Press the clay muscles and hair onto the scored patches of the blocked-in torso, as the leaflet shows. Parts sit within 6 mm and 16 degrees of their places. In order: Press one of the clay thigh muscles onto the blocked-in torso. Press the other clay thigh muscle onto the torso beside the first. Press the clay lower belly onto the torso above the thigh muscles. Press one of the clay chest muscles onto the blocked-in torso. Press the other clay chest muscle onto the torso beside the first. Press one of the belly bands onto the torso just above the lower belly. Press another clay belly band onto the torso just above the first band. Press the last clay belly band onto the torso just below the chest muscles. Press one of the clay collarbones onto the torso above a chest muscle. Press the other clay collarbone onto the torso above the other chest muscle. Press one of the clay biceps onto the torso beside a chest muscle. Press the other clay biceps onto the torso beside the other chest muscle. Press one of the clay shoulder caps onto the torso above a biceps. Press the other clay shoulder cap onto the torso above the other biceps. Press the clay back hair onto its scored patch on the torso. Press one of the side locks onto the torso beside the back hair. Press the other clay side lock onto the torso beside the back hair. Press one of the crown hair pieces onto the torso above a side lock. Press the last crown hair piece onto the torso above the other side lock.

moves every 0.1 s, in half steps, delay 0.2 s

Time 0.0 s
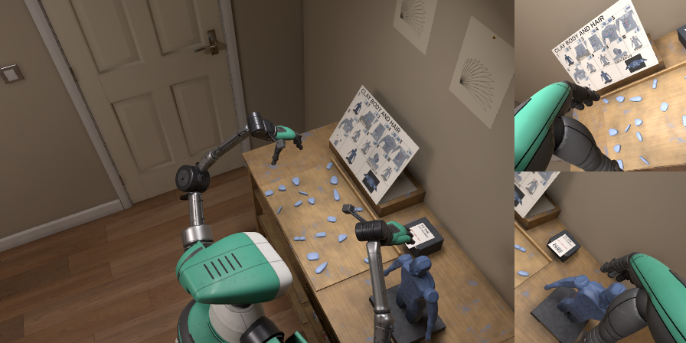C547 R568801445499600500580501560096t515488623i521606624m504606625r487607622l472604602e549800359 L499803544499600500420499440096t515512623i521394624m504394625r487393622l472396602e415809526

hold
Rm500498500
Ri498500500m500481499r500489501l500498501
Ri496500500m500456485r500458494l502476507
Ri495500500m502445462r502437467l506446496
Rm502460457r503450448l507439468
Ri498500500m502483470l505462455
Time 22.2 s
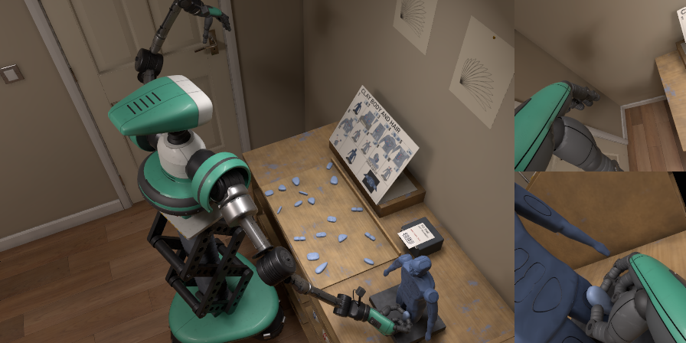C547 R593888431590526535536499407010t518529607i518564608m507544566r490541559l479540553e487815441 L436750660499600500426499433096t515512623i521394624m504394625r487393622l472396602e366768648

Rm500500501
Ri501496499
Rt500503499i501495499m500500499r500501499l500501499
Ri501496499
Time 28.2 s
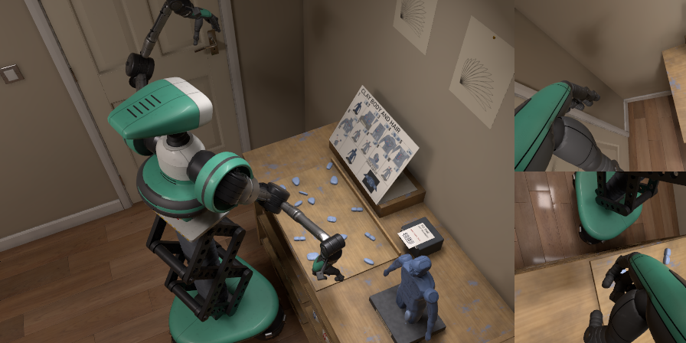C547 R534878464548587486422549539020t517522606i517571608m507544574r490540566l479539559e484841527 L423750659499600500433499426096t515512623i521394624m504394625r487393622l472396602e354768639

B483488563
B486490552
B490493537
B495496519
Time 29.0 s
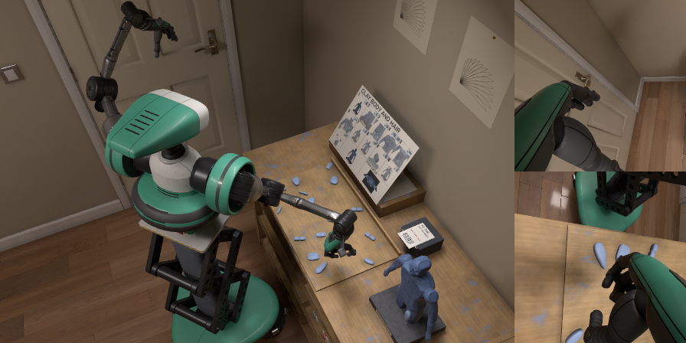C547 R546878486550587499415549518020t517522606i517571608m507544574r490540566l479539559e481841535 L388750645499600500454500411096t515512623i521394624m504394625r487393622l472396602e327768609

hold
hold
hold
hold
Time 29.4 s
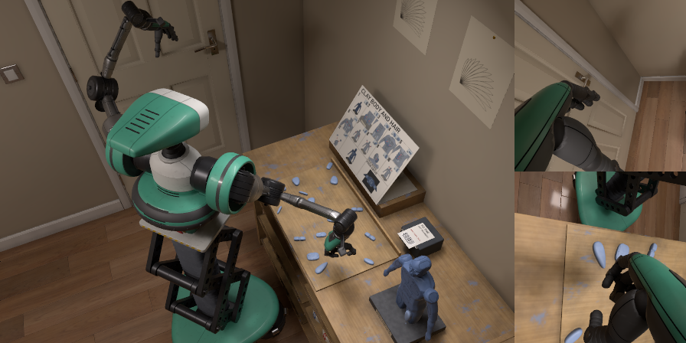C547 R546878486550587499415549518020t517522606i517571608m507544574r490540566l479539559e481841535 L388750646499600500454499411096t515512623i521394624m504394625r487393622l472396602e327768610

R490504499508506507500e523474520
R478508497519514512500e552448535
R471506498530516519500e585418538
R466502494539516524500e609400520
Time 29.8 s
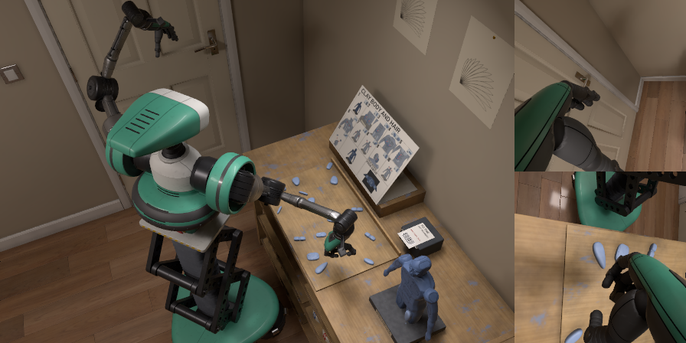C547 R545878486549587499414548520020t517522606i517571608m507544574r490540566l479539559e483839536 L388750646499600500454499411096t515512623i521394624m504394625r487393622l472396602e327768610

R464500489548516529500e629384487
R460504486550518534500e630388449
R458524487542524536500e605418429
R456546493527532535500e571450432
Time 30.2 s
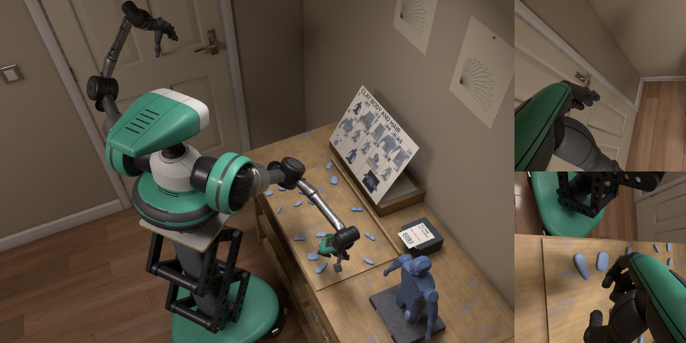C547 R538879485536592518412526540020t517522606i517571608m507544574r490540566l479539559e503820540 L388750646499600500454499411096t515512623i521394624m504394625r487393622l472396602e327768610

R460562509503536526500e538462465
R467566526485534516500e515462500
R474560530480530511500e500478513
R483548522487526509500
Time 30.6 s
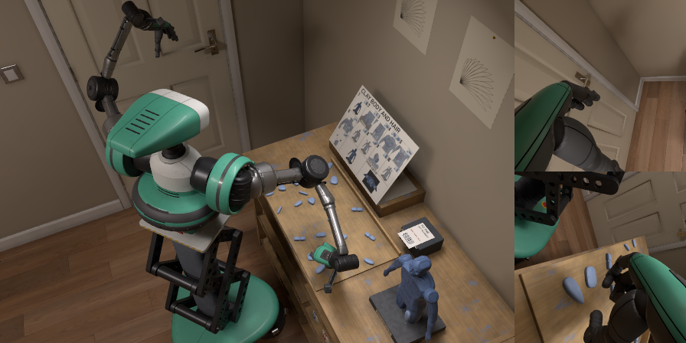C547 R529888484521593530420498561020t517522606i517571608m507544574r490540566l479539559e519807528 L388750645499600500454499411096t515512623i521394624m504394625r487393622l472396602e327768610

R493528510494516507500
hold
R500500500
hold
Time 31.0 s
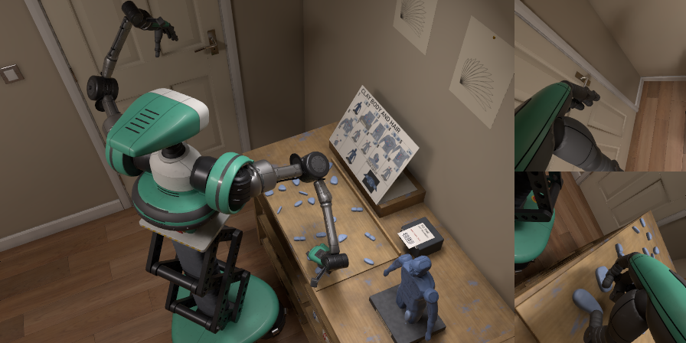C547 R525898489519597518433500574020t517522606i517571608m507544574r490540566l479539559e519805529 L388750646499600500454499411096t515512623i521394624m504394625r487393622l472396602e327768610

R500500500
R499512496501498498500
R497522491
R496526493
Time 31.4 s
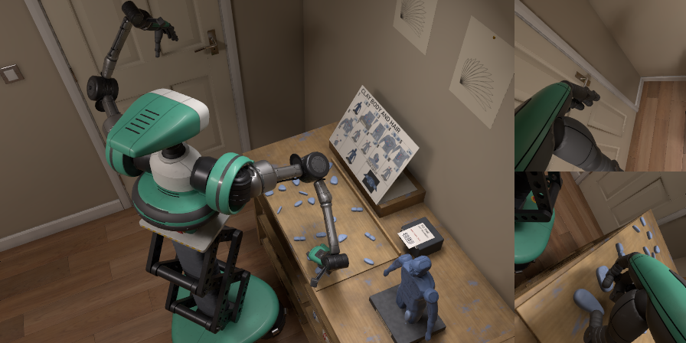C547 R525898489519597517433500574020t517522606i517571608m507544574r490540566l479539559e519805530 L388750646499600500454499411096t515512623i521394624m504394625r487393622l472396602e327768610

R499522496
R500520500
R500516500
R500510500
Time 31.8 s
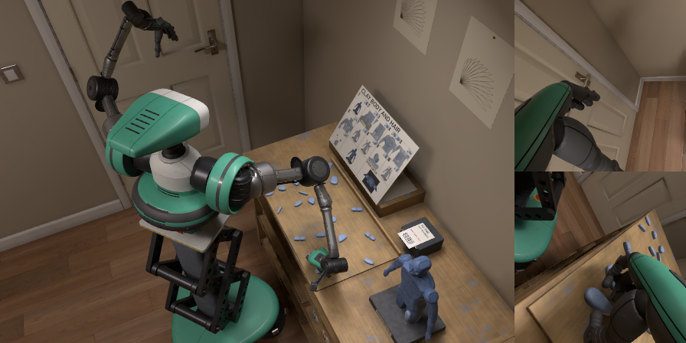C547 R525903487519596518432500573020t517522606i517571608m507544574r490540566l479539559e520808527 L388750646499600500454499411096t515512623i521394624m504394625r487393622l472396602e327768610

hold
hold
R500504500
R500508500i500501501
hold
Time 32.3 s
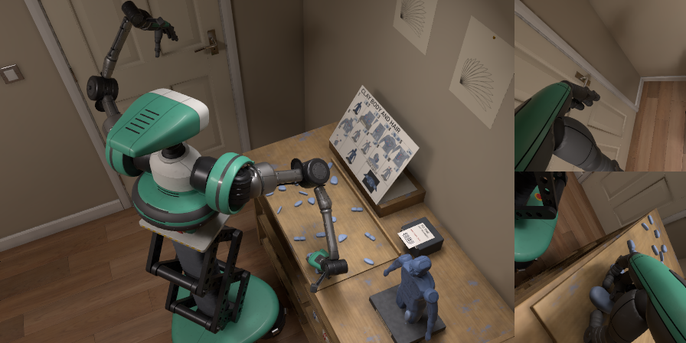C547 R525905488519596518432500573020t517522606i517571607m507544574r490540566l479539559e520809526 L388750646499600500454499411096t515512623i521394624m504394625r487393622l472396602e327768610

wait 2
R501504498t500502501i500499502
R500500500t500505500i500496501
hold
Ri501495501
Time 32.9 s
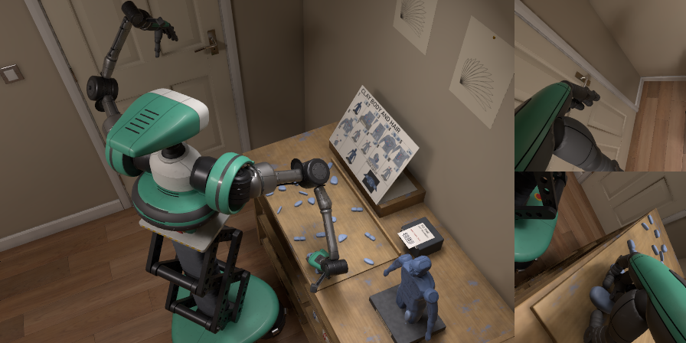C547 R525905488519596518432500573020t517522606i517571607m507544574r490540566l479539559e520809526 L388750646499600500454499411096t515512623i521394624m504394625r487393622l472396602e327768610

Rt501502500i501496501
Ri500496501
Rt500502500i500495500
Rt500499500i500499500
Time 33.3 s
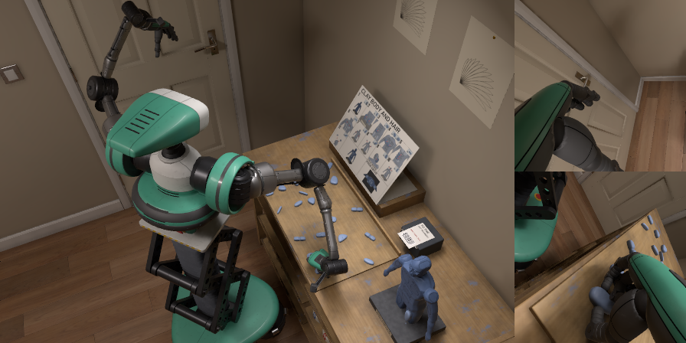C547 R525905488519596518432500573013t517527606i518566607m507544574r490540566l479539559e519809527 L388750646499600500454499411096t515512623i521394624m504394625r487393622l472396602e327768610

Rt500501499i501498499m500500498r500500499l500500499
Rt500504498i501496498m500500497r500500497l500500497
Rt500505498m500500497l501500497
R501500498t500506499i500494499m500500497r500500497
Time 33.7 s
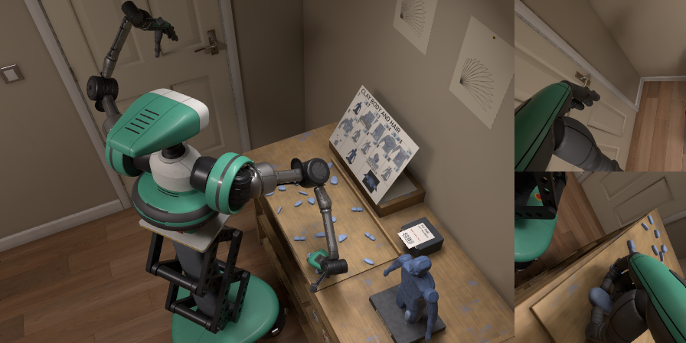C547 R525905488519596518432500573011t517528606i518564607m507544573r490540565l479539559e519809527 L388750646499600500454499411096t515512623i521394624m504394625r487393622l472396602e327768610

Rm500500497r500500497l501501498
Ri501494498m500500497l500500498
R500500500t501505498m500500497r500500497l500500498
R500494500m500500497r500500497l500500498
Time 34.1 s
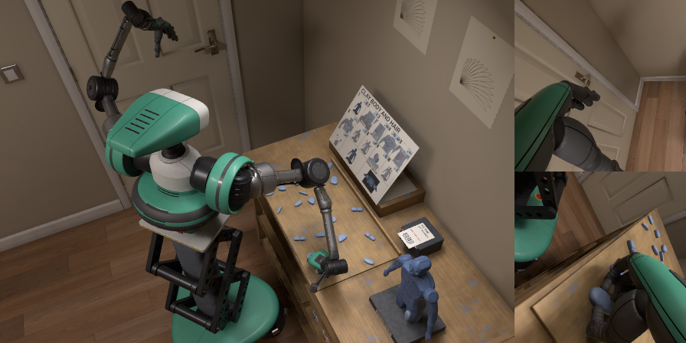C547 R525905488519596518432500573010t517529606i518564607m507544569r490540561l479540556e520809526 L388750646499600500454499411096t515512623i521394624m504394625r487393622l472396602e327768610

R500484500t501504498m500500497l500501498
R502470499t500502499i500496499m500500497r500501498l500501498
R504464499498498499500i500497499m500501499l500501499
R509468498489496501500m500500501r499502500l500501500
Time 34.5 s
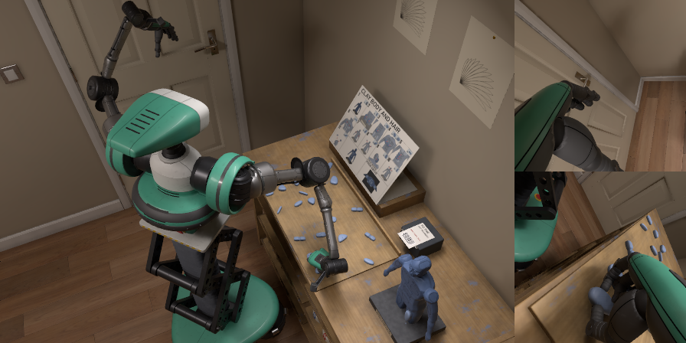C547 R525903487520596518432500573010t518529606i518564607m507544565r490540558l479540553e520808527 L388750646499600500454499411096t515512623i521394624m504394625r487393622l472396602e327768610

R514474496477494501500l500500501
R519476493464490502500r500501501
R526476491454488501500m500500501r500500501
R533472487446484500500
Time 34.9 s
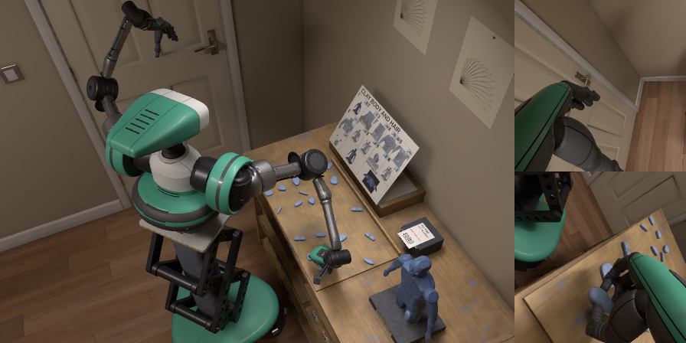C547 R527897486519598508430508571010t518529607i518564608m507544566r490542558l478541553e518804532 L388750646499600500454499411096t515512623i521394624m504394625r487393622l472396602e327768610

R541466483441480501500i501496498
R549460477439476502500t500503498i501495498m500500499r500500499
R552460472439474502500t500504498m500501498r500501498l500501499
R557462465438470504500t500505498i501494498m500500497l500501498
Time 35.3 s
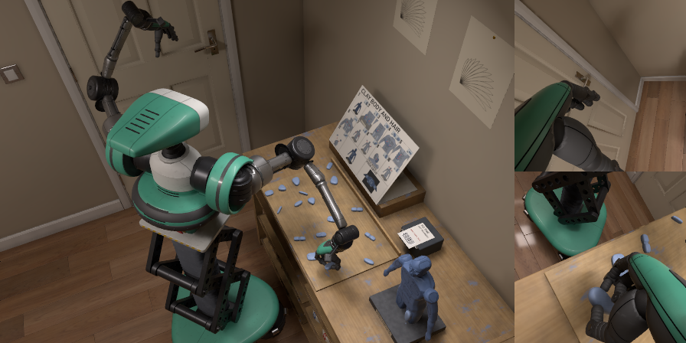C547 R534891482520594473422532553010t518529607i518564608m507544566r490542559l478541553e508802546 L388750646499600500454499411096t515512623i521394624m504394625r487393622l472396602e327768610

R558464459440468505500m500501498r500501498
R560464453442466505500
R559466449446464505500t500505497
R558470446448458505500m500500499
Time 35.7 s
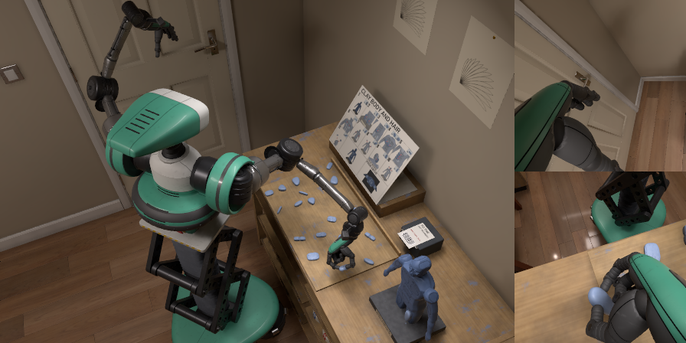C547 R546882473527576441413545519010t518529607i518564608m507545564r490543557l478542551e498809551 L388750646499600500454499411096t515512623i521394624m504394625r487393622l472396602e327768610

R555474441451456504500
R554480439453452505500
R550486438455450503500e468558474
R544494438458446502500e474540482
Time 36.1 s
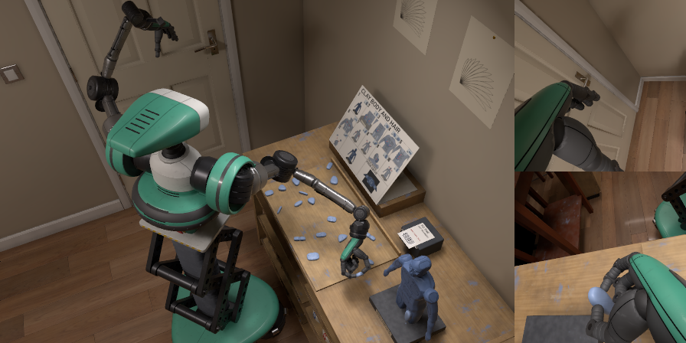C547 R559875462544553428412542477010t518529606i518564608m507545563r490543556l478542551e493821548 L388750646499600500454499411096t515512623i521394624m504394625r487393622l472396602e327768610

R539500441463444499500e481526488
R533510445467442498500e470538481
R528516448470440497500
R523522453472440496500
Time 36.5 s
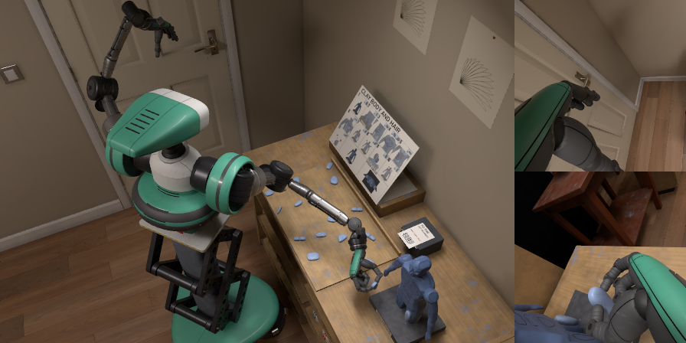C547 R570874450571534438429529436010t518529606i518564608m507545563r490543556l478542551e489830543 L388750646499600500454499411096t515512623i521394624m504394625r487393622l472396602e327768610

R518526460475438494500
R514532467478436496500
R512532472480436496500
R512532481484436499500
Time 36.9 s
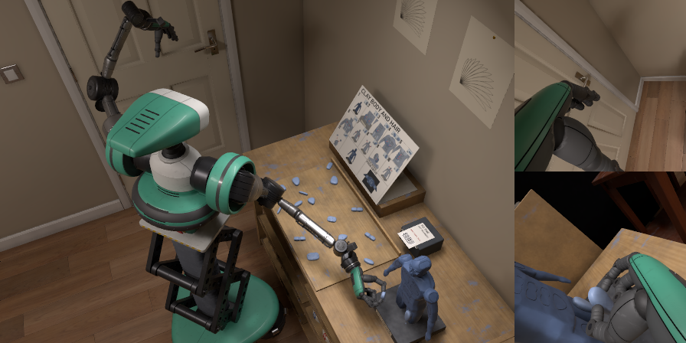C547 R576878444592522468465515408010t518529606i518564608m507545563r490543556l478542551e479842534 L388750646499600500454499411096t515512623i521394624m504394625r487393622l472396602e327768610

R512532487487436502500e464540412
R511524491488440505500e497520434
R512516493490448505500e519510451
R514510496493456508500t500505498i501493497e525504459
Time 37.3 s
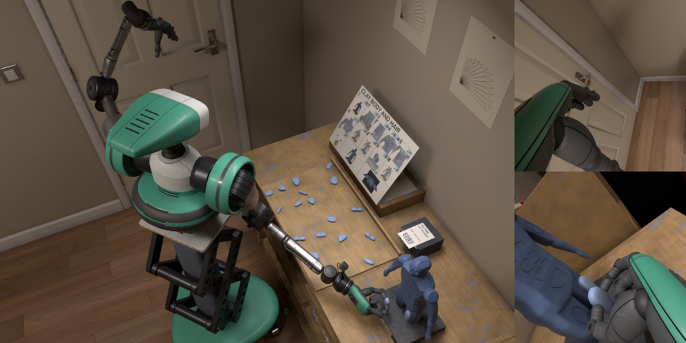C547 R579885442597520509509505401010t518529606i518564608m507545563r490543556l478542551e469853516 L388750646499600500454499411096t515512623i521394624m504394625r487393622l472396602e327768610

R513506498495466509500e518504462
R509500498498480508500
R502500499t500504498i501494497
Rt500502499i501496498
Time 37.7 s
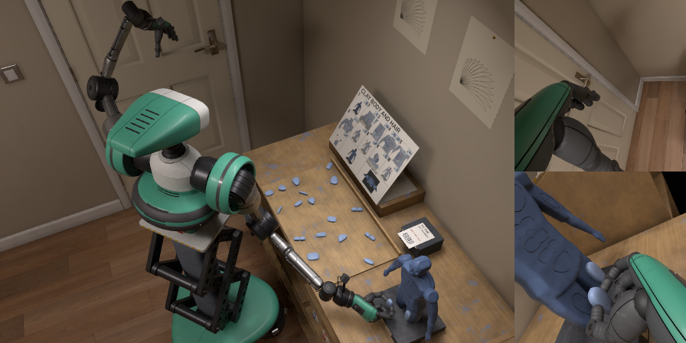C547 R582887443590526535536502407010t517529607i518564608m507545563r490543556l478542551e473854508 L388750646499600500454499411096t515512623i521394624m504394625r487393622l472396602e327768610

Rt500501499m500499502r500500501l501500501
Rm500499503r500499502l501499502
hold
R510498503501500498500m500500502r500499502
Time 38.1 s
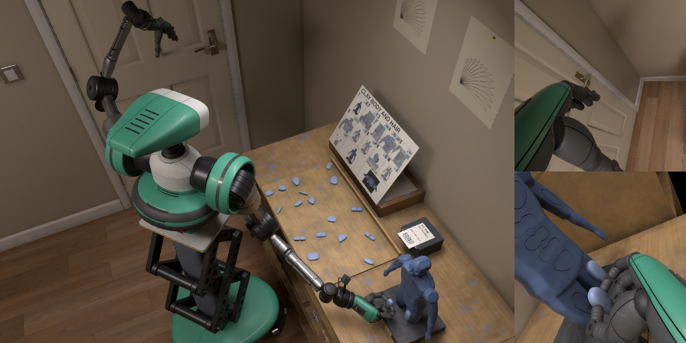C547 R582887443589527537537502407010t517529607i518564608m507544564r490543557l478541552e473854506 L388750646499600500454499411096t515512623i521394624m504394625r487393622l472396602e327768610

R526498510
R537498515501502498500
R533500514
R526500512
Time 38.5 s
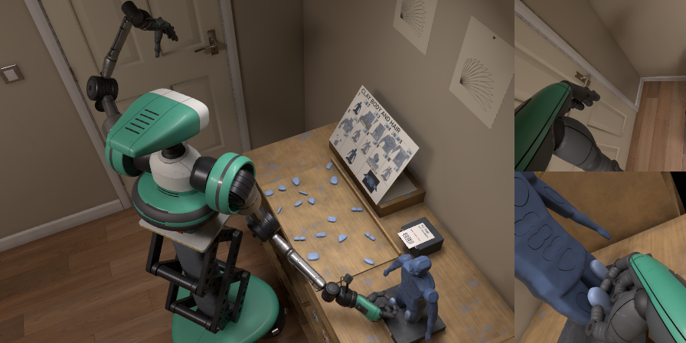C547 R585887444589526537537502407010t518529607i518564608m507544566r490541559l479541553e474854506 L388750646499600500454499411096t515512623i521394624m504394625r487393622l472396602e327768610

R520500508
R515498507
R510498503l500500501
Rt500502499
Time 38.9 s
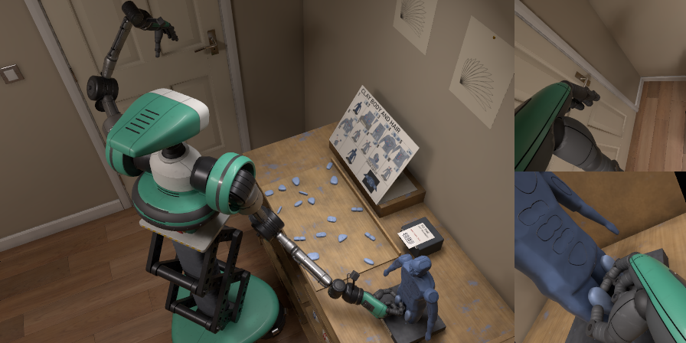C547 R590888446590526536536502407010t517529606i518564607m507544566r490541559l479541553e478853506 L388750646499600500454499411096t515512623i521394624m504394625r487393622l472396602e327768610

Rt500503499i501495499m500500499r500501499l500500499
Rt500504498i501495498m500500498r500501498l500501498
R506498502t500502499i500497499m500500499r500500499l500500499
R502498499t500500501i500499500m500500501r500499501l500500501
Rt500499500i500501500
Rt500498500i500502500
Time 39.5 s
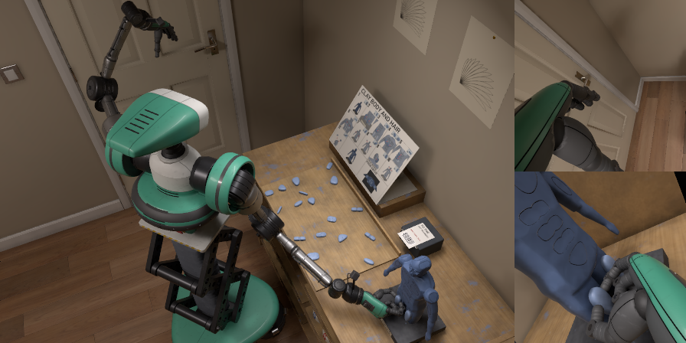C547 R590887447590526536536502407010t517529606i518564607m507544565r490542558l478541553e478853506 L388750646499600500454499411096t515512623i521394624m504394625r487393622l472396602e327768610

R502498501t500497500i500503500
Rt500496500i500503500
Rt500496501i500504501
Rt499496500i499504500
hold
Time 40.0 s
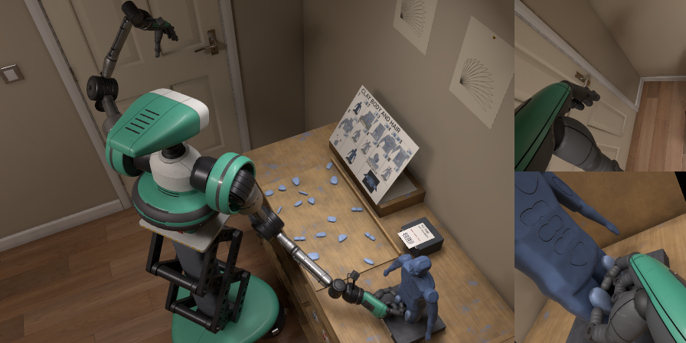C547 R590887447590526536537502407015t517525606i518567607m507544566r490541559l478541554e478853506 L388750646499600500454499411096t515512623i521394624m504394625r487393622l472396602e327768610

hold
Rt500501500i500501501
Rm500499508r500499507l501498506
Rt501503499i500498500m500499506r500499505l501499504
Rt501501500i500500501m500500506r500500502l500500502
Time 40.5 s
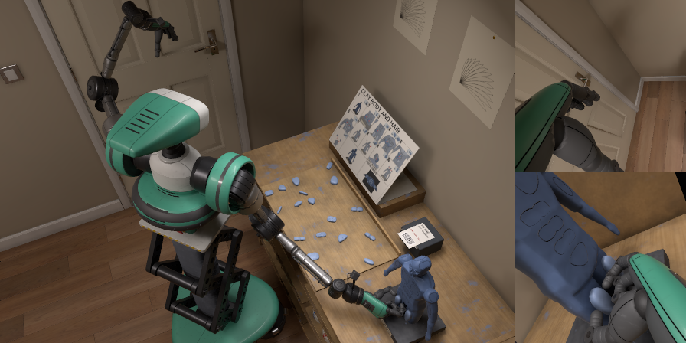C547 R590887447590526536537502407019t516523606i517570607m507544566r490541560l478541554e478853506 L388750646499600500454499411096t515512623i521394624m504394625r487393622l472396602e327768610

Rr500500502l500500502
R496500499i500501501l500500502
R489500495
R478500491
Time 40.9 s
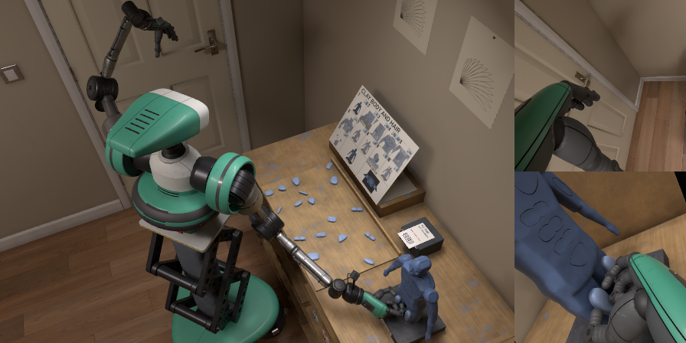C547 R590887446590526536536502407017t517524606i517569607m507544574r490540565l479539559e478853506 L388750646499600500454499411096t515512623i521394624m504394625r487393622l472396602e327768610

R468500488
R457500489501504498500t499496500i499504500
R451498489501512498500e479498533
R451500498504524499500e499486566
